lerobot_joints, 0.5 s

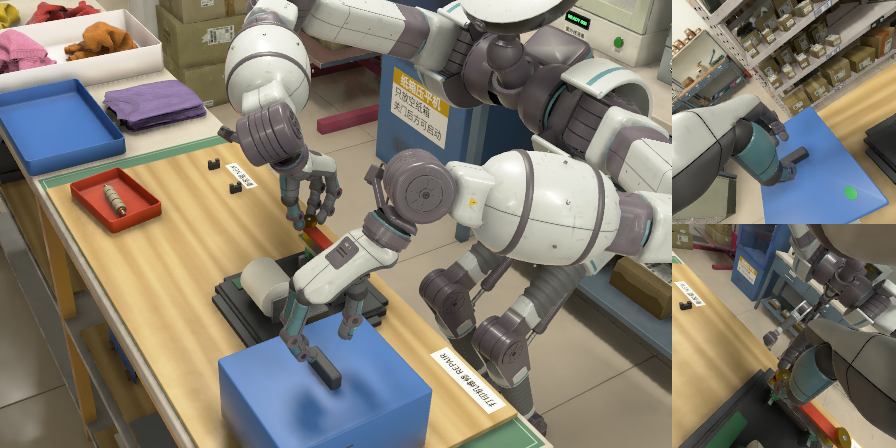R joints 149 8 -109 76 142 -108 -133, 673 68 987, 0 -1 -100, -95 -31 1, 19, tips 22 37 153, 30 77 154, 6 77 154. L joints 148 62 -97 92 83 -69 29, 846 404 1046, 0 0 -100, -100 5 0, 42, tips 21 -26 153, 30 -89 154, 6 -89 154. Torso joints 275. Base. Camera 1303 1100 1815, -46 -68 -57, -84 54 3
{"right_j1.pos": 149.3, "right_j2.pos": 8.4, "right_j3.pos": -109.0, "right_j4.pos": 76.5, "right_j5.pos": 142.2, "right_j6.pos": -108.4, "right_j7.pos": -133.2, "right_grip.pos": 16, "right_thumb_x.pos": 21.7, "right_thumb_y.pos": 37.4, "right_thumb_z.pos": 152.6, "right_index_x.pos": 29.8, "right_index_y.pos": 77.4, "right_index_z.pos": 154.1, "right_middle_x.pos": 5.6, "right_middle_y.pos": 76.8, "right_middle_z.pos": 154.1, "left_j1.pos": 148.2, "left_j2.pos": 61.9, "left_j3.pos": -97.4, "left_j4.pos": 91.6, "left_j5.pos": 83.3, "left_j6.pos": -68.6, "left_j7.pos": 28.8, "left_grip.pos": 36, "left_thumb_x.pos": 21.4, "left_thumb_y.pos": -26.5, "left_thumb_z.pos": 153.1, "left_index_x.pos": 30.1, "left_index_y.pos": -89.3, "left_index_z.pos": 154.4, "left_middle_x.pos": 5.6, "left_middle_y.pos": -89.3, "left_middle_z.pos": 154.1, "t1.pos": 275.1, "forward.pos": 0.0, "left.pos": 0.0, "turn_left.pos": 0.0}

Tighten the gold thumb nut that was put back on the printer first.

{"right_j1.pos": 149.2, "right_j2.pos": 9.1, "right_j3.pos": -108.9, "right_j4.pos": 76.4, "right_j5.pos": 143.8, "right_j6.pos": -106.4, "right_j7.pos": -128.6, "right_grip.pos": 2, "right_thumb_x.pos": 26.8, "right_thumb_y.pos": 80.8, "right_thumb_z.pos": 132.6, "right_index_x.pos": 28.8, "right_index_y.pos": 47.9, "right_index_z.pos": 141.1, "right_middle_x.pos": 7.0, "right_middle_y.pos": 61.8, "right_middle_z.pos": 147.1, "left_j1.pos": 148.2, "left_j2.pos": 61.9, "left_j3.pos": -97.4, "left_j4.pos": 91.5, "left_j5.pos": 83.3, "left_j6.pos": -68.5, "left_j7.pos": 28.7, "left_grip.pos": 36, "left_thumb_x.pos": 22.1, "left_thumb_y.pos": -26.0, "left_thumb_z.pos": 153.1, "left_index_x.pos": 30.3, "left_index_y.pos": -89.6, "left_index_z.pos": 154.4, "left_middle_x.pos": 5.5, "left_middle_y.pos": -89.6, "left_middle_z.pos": 154.4, "t1.pos": 275.1, "forward.pos": -0.2, "left.pos": -0.1, "turn_left.pos": 0.0}
